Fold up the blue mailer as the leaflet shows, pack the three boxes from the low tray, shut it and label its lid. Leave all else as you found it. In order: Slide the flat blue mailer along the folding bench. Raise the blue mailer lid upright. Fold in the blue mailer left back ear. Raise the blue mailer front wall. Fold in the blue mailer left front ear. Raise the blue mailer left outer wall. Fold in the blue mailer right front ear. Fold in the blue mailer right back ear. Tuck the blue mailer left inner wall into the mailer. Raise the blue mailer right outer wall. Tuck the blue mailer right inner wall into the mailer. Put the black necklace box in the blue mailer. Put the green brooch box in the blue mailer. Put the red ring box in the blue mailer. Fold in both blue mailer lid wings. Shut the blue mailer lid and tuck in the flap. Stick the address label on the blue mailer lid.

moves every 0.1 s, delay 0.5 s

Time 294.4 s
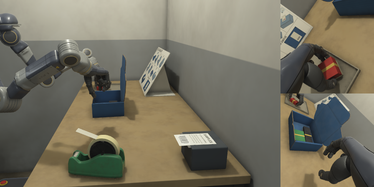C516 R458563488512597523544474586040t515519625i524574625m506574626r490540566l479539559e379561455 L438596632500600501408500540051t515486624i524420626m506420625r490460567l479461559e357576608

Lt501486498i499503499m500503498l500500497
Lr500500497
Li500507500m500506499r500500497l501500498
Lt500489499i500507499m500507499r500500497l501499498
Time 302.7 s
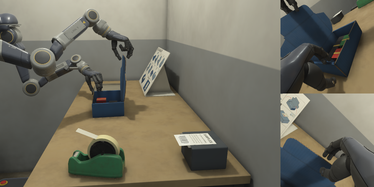C516 R480536550519598504596480521026t515526624i524567625m506567625r490540566l478539559e403534492 L438586582531591472433542561043t515482624i524425625m507424625r490460566l478461559e342585593

Li500491501m500498502
R500499501 Li500495500r500500501l500500501
R500499501 Lt500502500i500499500
Li500502500m500502502
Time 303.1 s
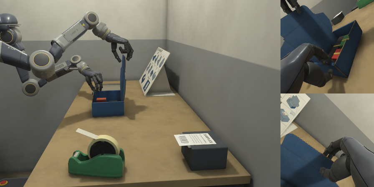C516 R480538550520598504596480521026t515526624i524567625m506567625r490540566l478539559e403536492 L438586581532590472433543561015t517460620i523433624m506428624r490460563l479461557e341585593

R500500500 Lm500503502
R500500500
hold
R500500500500500498500t500505500i500496500m500495500 Lm499504501
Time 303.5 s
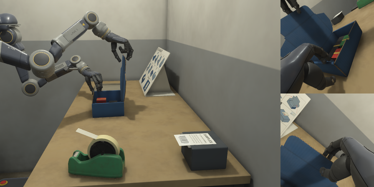C516 R480538550520598504596480521026t515526624i524567625m506567625r490540566l478539559e403536492 L438587582532590472433543561042t515480625i524423626m507424625r490460566l479461559e341585593

R500501499501500494500
R499502499502500492500t500505500i500495500m500495500
R499503499502500492500t500504500i500495500m500495500 Lm499504501
R499502500502500494500t500504500i500495500m500495500
R500501500501500497500t500504500i500495500m500495500
R500500500t500504500i500495500m500495500
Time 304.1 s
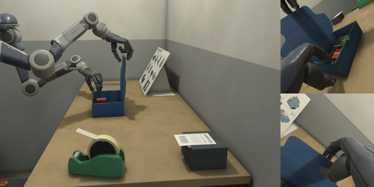C516 R480538550521598504595479521024t515527624i524567625m506566625r490540566l478539559e403536492 L438586582532590471433543561041t515480625i523426626m507424625r490460566l478461559e341585593

Rt500504500i500495500m500495500
R498500500500500497500t500504500i500495500m500495500e499503494 Lm499504501
R495501499502500492500t500504500i499495500m500496500
R492503499503500487500t501505499i499497499m500498499 Lm499505500
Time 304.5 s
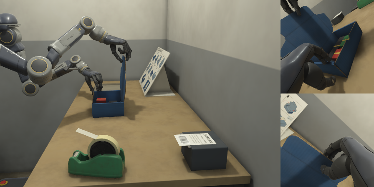C516 R481538550532595507592467520012t515533624i524560625m506559625r490540566l478539559e400542489 L438586582532590471433543561040t515480625i523426626m506425626r490460566l478461559e341585593

R491504498503500484500t502516494i498492497m499494496r500501498l501500498
R490505498504500483500t503525488i497487494m499489493r500500497
R490505498504500482500t503527487i496486493m499487492l501500497
R492506498504500482500t503527488i496485493m498486493r500500497
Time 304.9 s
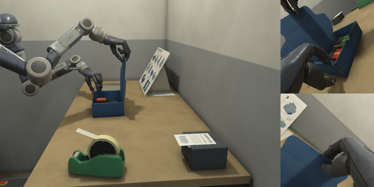C516 R480538550534594507591465520002t515537625i524555626m506554626r490540566l478539559e400543488 L438586582532590471434543561040t515480625i523426626m506425626r490460566l478461559e341585593

R494508499504500482500t503526488r500500497l500500498 Lm500505500
R497510499504500482500r500500497l500500498
R499512500504500481500m496486492r500500497l500500498
R500514500504500481500
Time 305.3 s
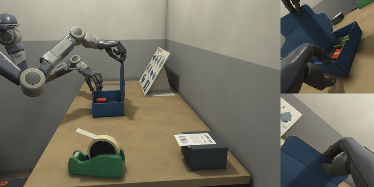C516 R477539550555583512581444517000t515539624i525554626m507553625r490541564l479540558e394554482 L438586582532590471434543561040t515480625i523426626m506425625r490460566l478461559e341585593

R501516500503500482500r500501497l500501498e473520503
R502519499503500483500e479514500
R503523499503500484500e488507495
R503525500503500485500t504523489r499501499l500501498e496502493
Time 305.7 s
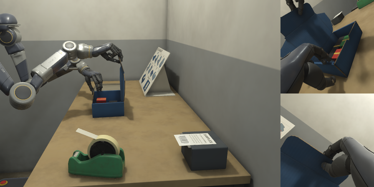C516 R475540549575564517563423513000t515540624i525554625m509552625r490540561l479540555e383567479 L438586582532590472433543561040t515480625i523426626m506425625r490460566l478461559e341585593

R503524500503500486500 Lm500506500
R502520500502500489500
R502512500501500494500t504524489r500501499
hold
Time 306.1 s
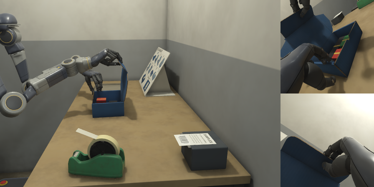C516 R475543549590539519539408508000t515541623i525554625m504553626r490541558l479540553e372575480 L438586582532590471433543561040t515481625i523426626m506425625r490460566l478461559e341585593

Lm499506500
hold
R500505500t502517494i497491497m501490495
R499507499500500503500t500504499i499498499m501498499
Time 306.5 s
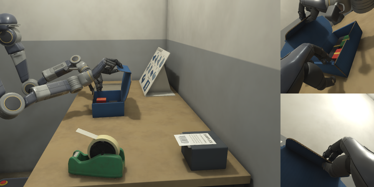C516 R476550550596519521518402504000t514541623i524553625m504553625r490542557l478541551e372575478 L438586582533590472433543561040t515481625i523426626m507425625r490460566l478461559e341585593

R497509499499499505500t500499500i500501500m500501500
R497510499499500505500t500498500i501503500m499502500 Lm500507500
R496510499499500504500t500497500i500503500m499502500 Lm500507499
R496510499499500504500t500495499i500504499m499504499r500500501l500500501
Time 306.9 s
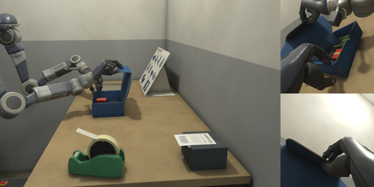C516 R476551550596516521516401504000t514540624i524552625m504552625r490542556l478541551e373574478 L438586582532590471433543561040t515481625i523426626m506425625r490460566l478461559e341585593

R497509499499500505500t501487500i500513499m500513499r500500503l500499503
R498510499498500506500t501485500i500517499m501516498r500499504l501497504
R498510498498501507500i499516499m503515498r500498507l501498505
R499510498498501511500i497510499m504509498l500499503
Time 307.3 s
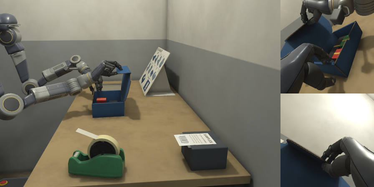C516 R474553549595521521520402504002t514538624i525556625m504556626r490542556l478541551e371576477 L438586582532590472433543561040t515481625i523426626m506425625r490460566l478461559e341585593

R500511499497500515500r500500503l500500502 Lm499507500
R501511500496500517500i498498500m503498500r500500502l500500502
R501511500496500518500i499495500m502494500r500500502
R503510501496500518500i499493500m502491500l501500502
